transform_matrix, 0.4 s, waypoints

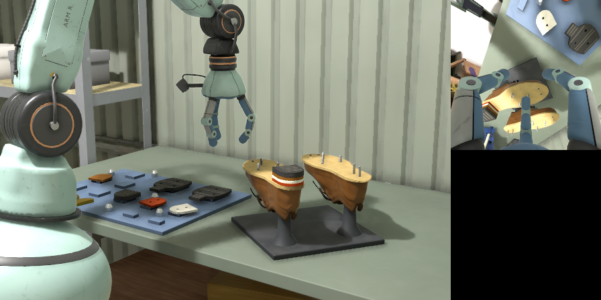R 360 -119 992, 1 -1 -100, 100 1 1, 63, tips 0 -40 146, 35 20 146, -34 20 147. Base. Camera -780 -982 1295, 78 59 -23, 60 -80 -1
matrix: -0.013 1.000 0.006 0.360 1.000 0.013 -0.006 -0.119 -0.007 0.006 -1.000 0.992; gripper: 0.063; thumb: 0.000 -0.040 0.146; index: 0.035 0.020 0.146; middle: -0.034 0.020 0.147
base: 0.000 0.000 0.000

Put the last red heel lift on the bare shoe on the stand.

matrix: -0.107 0.994 0.011 0.359 0.994 0.107 0.002 0.036 0.001 0.011 -1.000 0.948; gripper: 0.064; thumb: 0.000 -0.040 0.147
